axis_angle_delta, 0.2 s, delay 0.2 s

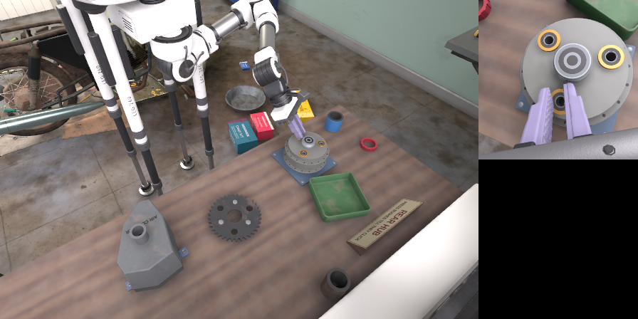R 647 168 94, 53 22 -82, 38 -93 0, 14. Base. Camera 1015 -418 740, -49 43 -76, 66 75 0

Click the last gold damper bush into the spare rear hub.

position: 0.2 0.1 -1.2; rotation: -0.35 0.94 0.06 1.2
base: 0.0 0.0 0.0
